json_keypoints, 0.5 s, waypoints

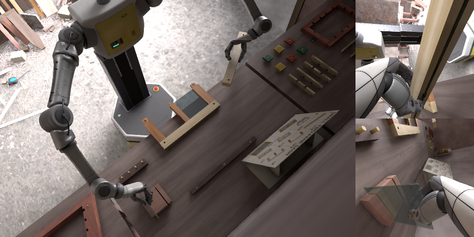R 803 -401 127, 62 -1 -79, -1 100 -2, 0, tips 17 42 134, 25 57 135, 6 57 135, -11 57 132. L 498 460 152, 41 -65 -64, 84 54 0, 41, tips 14 -22 134, 25 -79 135, 7 -79 135, -11 -73 131. Base. Camera 1134 -347 1388, -40 23 -89, 63 77 -8
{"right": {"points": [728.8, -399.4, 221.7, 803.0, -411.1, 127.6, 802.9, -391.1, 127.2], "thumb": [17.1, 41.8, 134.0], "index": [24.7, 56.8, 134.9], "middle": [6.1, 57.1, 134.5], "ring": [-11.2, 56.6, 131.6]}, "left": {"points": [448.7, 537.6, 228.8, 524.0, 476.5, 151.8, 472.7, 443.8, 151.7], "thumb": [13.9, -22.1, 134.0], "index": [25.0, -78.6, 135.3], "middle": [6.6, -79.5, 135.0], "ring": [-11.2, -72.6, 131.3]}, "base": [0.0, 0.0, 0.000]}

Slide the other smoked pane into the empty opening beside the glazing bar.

{"right": {"points": [729.8, -400.2, 250.2, 803.9, -411.8, 156.0, 803.9, -391.8, 155.6], "thumb": [18.2, 59.6, 127.3], "index": [22.9, 48.9, 131.3], "middle": [6.2, 53.4, 132.7], "ring": [-11.1, 52.7, 130.0]}, "left": {"points": [449.0, 537.5, 229.4, 517.9, 472.6, 152.3, 479.1, 447.8, 152.2], "thumb": [21.9, -56.2, 123.9], "index": [22.9, -57.4, 129.3], "middle": [6.2, -67.2, 131.6], "ring": [-11.3, -72.5, 131.4]}, "base": [-0.1, 0.1, 0.000]}
